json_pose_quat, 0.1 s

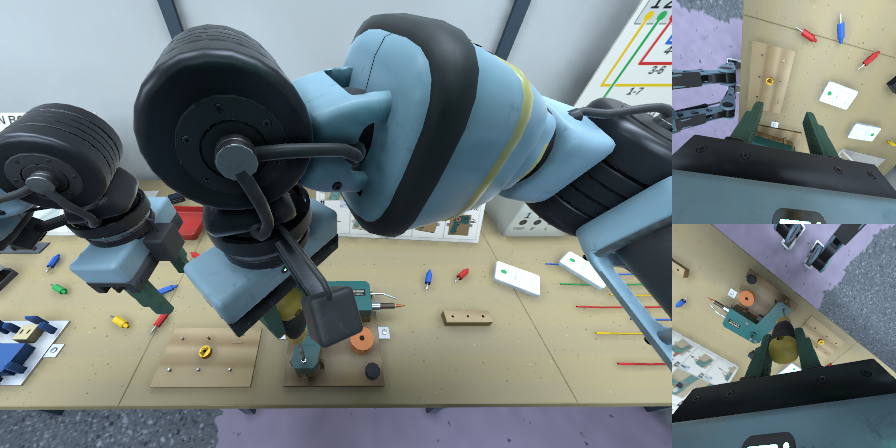R 328 50 238, 0 -1 -100, -76 65 0, 31. L 397 236 177, -1 0 -100, 100 0 -1, 57. Base. Head 0 45. Camera 201 0 499, 71 0 -71, 0 -100 0
{"right": {"position": [0.328, 0.050, 0.238], "rotation": [0.005, 0.417, -0.909, 0.005], "gripper": 0.031}, "left": {"position": [0.397, 0.236, 0.177], "rotation": [0.002, -0.707, -0.707, 0.002], "gripper": 0.057}, "base": [0.000, 0.000, 0.000], "head": [-0.002, 0.786]}

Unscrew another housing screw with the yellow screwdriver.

{"right": {"position": [0.328, 0.051, 0.247], "rotation": [0.004, 0.318, -0.948, 0.002], "gripper": 0.000}, "head": [-0.001, 0.784]}
